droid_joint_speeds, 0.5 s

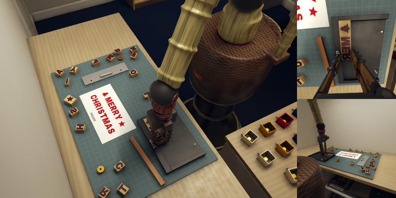R joints -22 27 30 92 0 31 -64, 556 209 52, 0 0 -100, -100 8 0, 33. Torso joints 245. Base. Camera 821 562 887, -31 -51 -80, -86 52 0

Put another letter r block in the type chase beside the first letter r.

[0.00, 0.00, 0.00, 0.00, 0.00, 0.00, 0.00, 0.63, 0.000, 0.000, 0.000, 0.000]
